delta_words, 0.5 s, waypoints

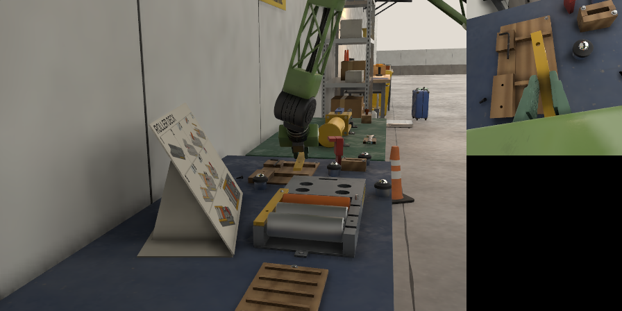R 202 309 1423, 17 70 69, 98 -2 -22, 21. Base. Camera 384, -1 21 98, 100 3 0

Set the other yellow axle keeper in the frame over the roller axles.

R right 24 up 13 near 194 ccw 17 close 8 B500500500
